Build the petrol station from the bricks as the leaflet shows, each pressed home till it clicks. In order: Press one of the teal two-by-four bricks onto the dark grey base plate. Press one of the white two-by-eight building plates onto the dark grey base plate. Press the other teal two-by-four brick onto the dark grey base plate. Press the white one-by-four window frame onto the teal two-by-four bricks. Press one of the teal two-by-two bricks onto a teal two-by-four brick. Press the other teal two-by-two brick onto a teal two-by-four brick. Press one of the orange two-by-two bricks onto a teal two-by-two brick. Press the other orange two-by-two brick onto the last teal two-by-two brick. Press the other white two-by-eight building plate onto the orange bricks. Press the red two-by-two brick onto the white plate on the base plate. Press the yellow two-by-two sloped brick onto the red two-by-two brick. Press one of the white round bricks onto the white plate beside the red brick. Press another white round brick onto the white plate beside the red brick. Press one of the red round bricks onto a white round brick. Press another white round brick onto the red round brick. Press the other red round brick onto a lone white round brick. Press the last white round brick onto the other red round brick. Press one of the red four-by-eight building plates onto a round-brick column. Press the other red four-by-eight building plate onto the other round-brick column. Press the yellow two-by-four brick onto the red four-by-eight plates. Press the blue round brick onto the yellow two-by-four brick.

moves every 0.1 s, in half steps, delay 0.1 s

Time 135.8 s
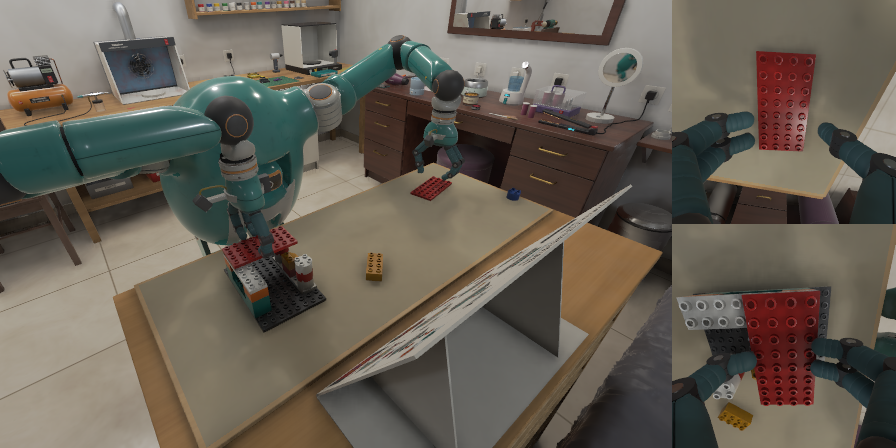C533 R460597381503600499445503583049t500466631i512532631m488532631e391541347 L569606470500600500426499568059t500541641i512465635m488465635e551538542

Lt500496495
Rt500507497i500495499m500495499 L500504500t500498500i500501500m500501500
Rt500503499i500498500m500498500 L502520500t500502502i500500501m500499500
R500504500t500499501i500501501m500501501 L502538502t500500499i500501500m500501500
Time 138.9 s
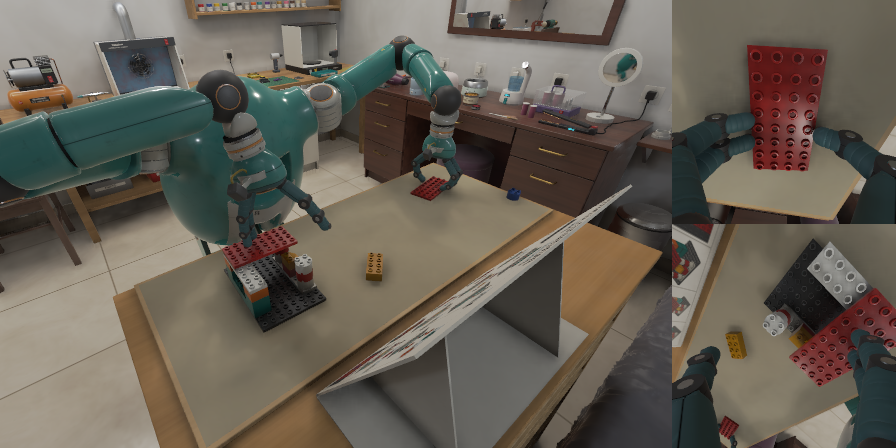C533 R475585377529595495406530519126t500425645i512574647m488574647e391541347 L569614470500600500426500568053t500535633i512466634m488465634e552539541

R500520500
R502520500
R504520499
R506526497i500499500
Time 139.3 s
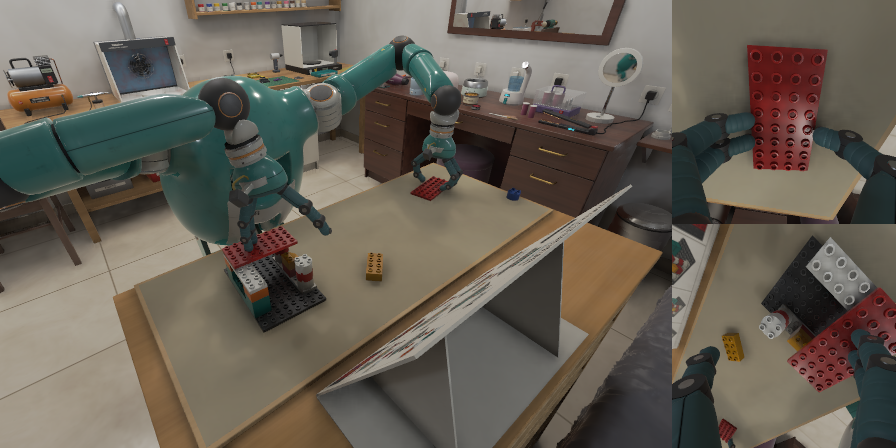C533 R475588377529596495406529519126t500425645i512575647m488575646e391543347 L569614471500600500426500568053t500535633i512466634m488465634e552539541

R508532497
R508538497m500497501
R508542497i500496501
R507544495i500495502m500495502
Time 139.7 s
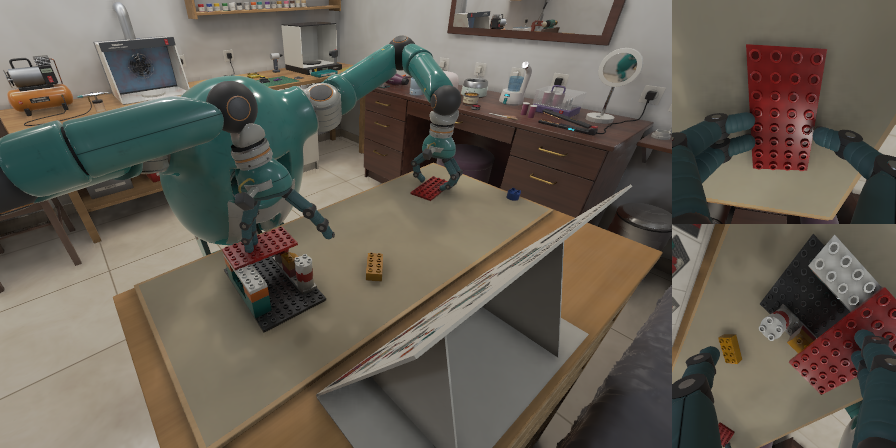C533 R476590377526597495405526519126t500425645i512578645m488578645e394543346 L569615471500600500426500568053t500535633i512466634m488465634e552539541

R505544495i500493503m500493503
R501538496i500491504m500491504
R492508499i500490505m500490505
R484478502i500490505m500490505e454488504
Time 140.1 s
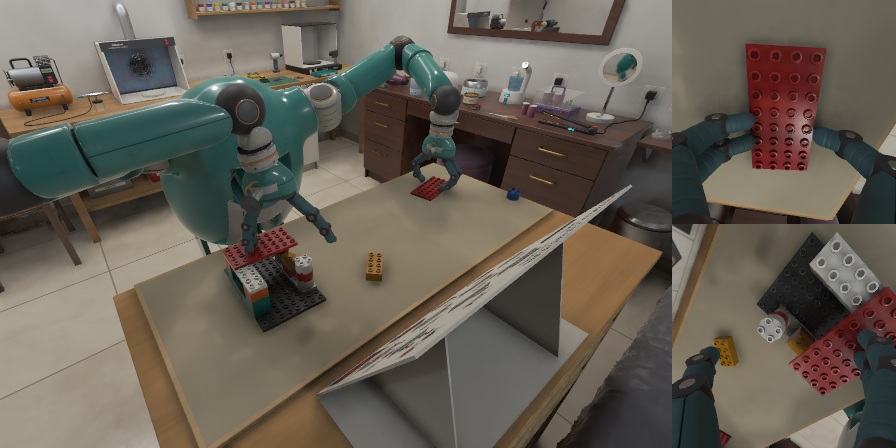C533 R477591377522597496404522518126t500425645i512579644m488579644e397544346 L569615471500600500426500568053t500535633i512466634m488465634e552539541

R488476502i500492504m500492504
R494486501i500498501m500498501
Ri500503499m500503499
Ri500504498m500505498
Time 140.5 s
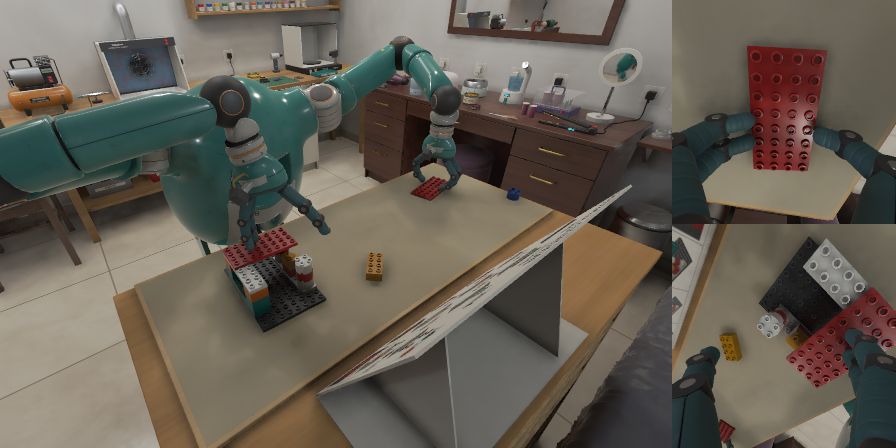C533 R474587377528596495406528519126t500425645i512569649m488569649e392542347 L569614470500600500426500568053t500535633i512466634m488465634e552539541

Ri500504498
hold
R495492495500500500500t500509500i500493500m500493500 L500502500t500495497i500505497m500505497
R486482486501500504500t500512500i500488500m500488500 L500506500
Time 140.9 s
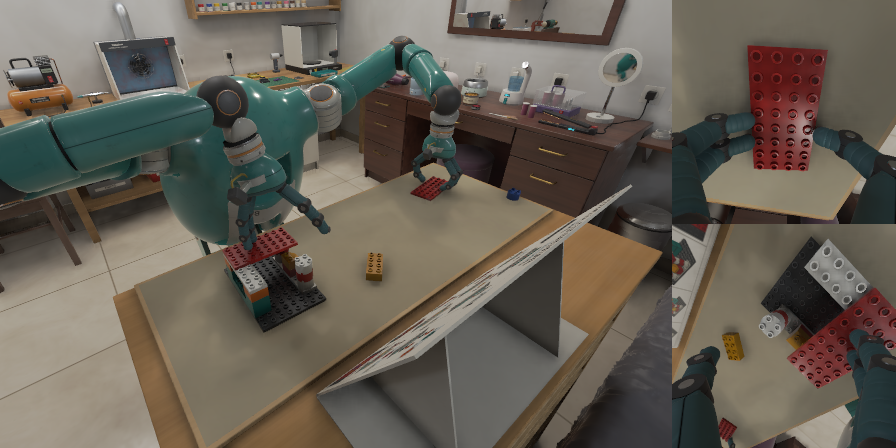C533 R474587377529596495406530519126t500425646i512573647m488574647e391542347 L569614470500600500426500568053t500535633i512466634m488465634e552539541

R469480468501500506500t500511500i500489500 L500508500i500504497m500505497
R448490449501498510500t500509499i500490499m500490499 L500510500t500501501i500499500m500499500
R429498429502498514500t500507499i500489499m500490499 L500510500t500497501i500502500m500502500
R419502416503498518500t500506500i500489500m500489500 Lt500494501i500504500m500505500
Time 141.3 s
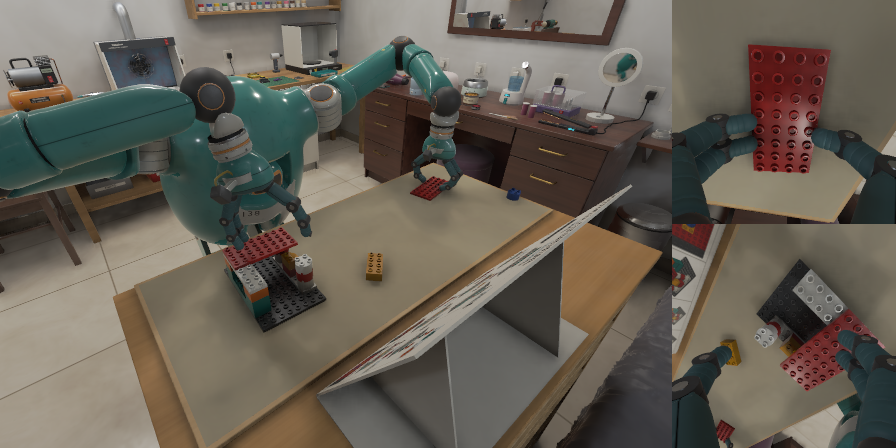C533 R468584370525597495405526518105t500438646i512560647m488560647e384541348 L569615470500600500426500568049t500534630i512468632m488468631e552539541

R415500413503498520500t500506500i500488500m500488500e434498519 L500502500t500497501i500502500m500502500
R415500413503498520500t500507500i500487500m500488500 L500494500
R413500411503498518500t500508500i500488500m500488500 L500480500
R413500413503498518500t500508500i500488500m500488500 L498464498t500496499i500503499m500503499
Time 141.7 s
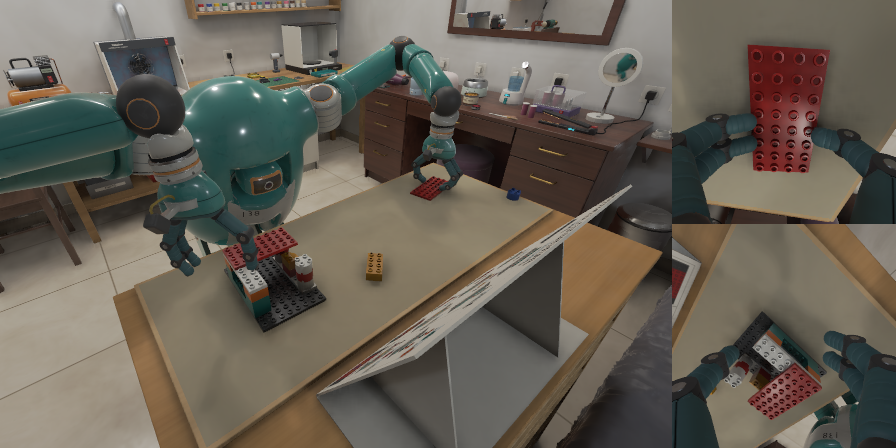C533 R450584352513599498402513517082t500446645i512545647m488546647e369542352 L569615470500600501426499568049t500533632i512468632m488468632e552539541

R416510417503498518500t500508500i500495500m500489500 L490442489t500496498m500504498
R425530424502498516500t500509500i500495500m500495500 L478418475498502500500t500495498i500504499
R441544440502498512500t500509500i500496500m500496500 L462408459500504500500i500504498
R460548459501498510500t500511500 L445410441500504500500t500494497i500505498m500505498
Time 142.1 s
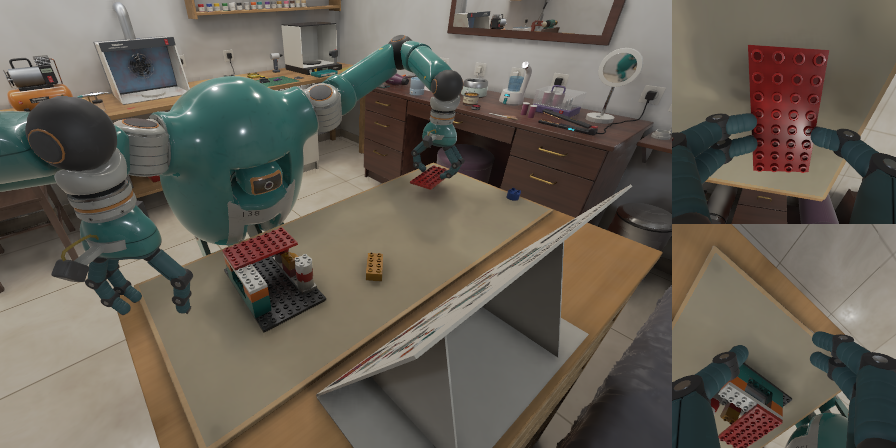C533 R432587334501600500401501516062t500456645i512536647m488534647e361544355 L567603468500600500427500568049t500533632i512468632m488468631e551538541

R479538477t500503500i500497500m500495500 L436430430500504500500t500493497
Rt500502500i500499500m500499500 L431462425500506500500
Rt500503500i500497500m500498500 L429486423502506502500t500492497i500506498m500506498e549512402
R500500502t500508499i500494499m500496499 L429498425500504502500
